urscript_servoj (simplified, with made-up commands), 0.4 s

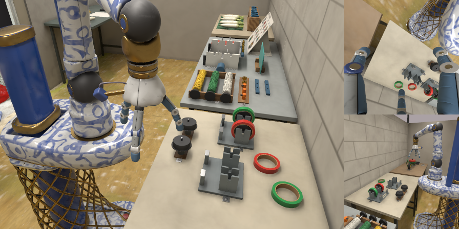R joints 37 1 -3 107 0 72 -130, 337 -231 1144, 0 0 -100, 0 100 0, 142, tips 0 -82 147, 71 41 147, -71 41 147. Torso joints 562. Base. Camera 490 -692 1505, -16 82 -54, 98 20 1
servoj([0.6439, 0.0133, -0.0501, 1.8637, 0.0005, 1.2649, -2.2650])
rq_move(0)
set_thumb([0.000, -0.082, 0.147])
set_index([0.071, 0.041, 0.147])
set_middle([-0.071, 0.041, 0.147])
set_torso([0.562])
set_base([0.000, 0.000, 0.0000])

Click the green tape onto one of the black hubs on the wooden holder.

servoj([0.6441, 0.0097, -0.0502, 1.8666, 0.0006, 1.2644, -2.2654])
set_base([0.044, -0.051, 0.0409])
